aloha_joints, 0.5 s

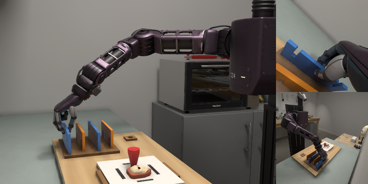R joints 94 31 -119 75 67 -38 56, 643 -144 86, 0 0 -100, 99 12 0, 4, tips 13 30 104, 20 46 106, 6 47 106, -8 34 53, -18 33 48. Torso joints 635. Base. Camera 637 905 356, -21 -97 -14, -98 22 0
[1.635, 0.547, -2.072, 1.315, 1.167, -0.664, 0.978, 0.05, 0.013, 0.030, 0.104, 0.020, 0.046, 0.106, 0.006, 0.047, 0.106, -0.008, 0.034, 0.053, -0.018, 0.033, 0.048, 0.635, 0.000, 0.000, 0.000]

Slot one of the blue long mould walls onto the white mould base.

[1.715, 0.572, -2.047, 1.361, 1.239, -0.732, 0.925, 0.00, 0.013, 0.037, 0.102, 0.019, 0.041, 0.104, 0.005, 0.043, 0.104, -0.008, 0.034, 0.051, -0.017, 0.033, 0.045, 0.635, 0.000, 0.000, 0.000]
